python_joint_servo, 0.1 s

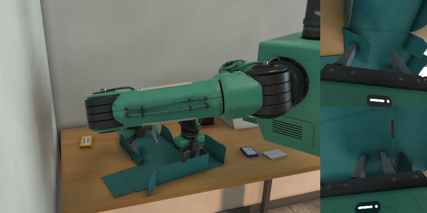R joints 73 7 -104 102 66 -80 120, 426 77 15, 7 -3 -100, -34 -94 0, 33. L joints 79 40 -101 90 106 -61 22, 586 145 59, -15 -40 -91, -31 -85 42, 80. Torso joints 666. Base. Camera -217 959 649, 63 -70 -34, -75 -66 0
right.servo_j([1.275, 0.115, -1.818, 1.778, 1.152, -1.405, 2.094])
right.gripper.move(0.033)
left.servo_j([1.384, 0.700, -1.758, 1.569, 1.843, -1.065, 0.385])
left.gripper.move(0.080)
torso.move(0.666)
base.move(0.000, 0.000, 0.000)

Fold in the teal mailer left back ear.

right.servo_j([1.256, 0.111, -1.841, 1.755, 1.128, -1.386, 2.088])
right.gripper.move(0.034)
left.servo_j([1.387, 0.665, -1.788, 1.574, 1.795, -1.048, 0.441])
torso.move(0.664)
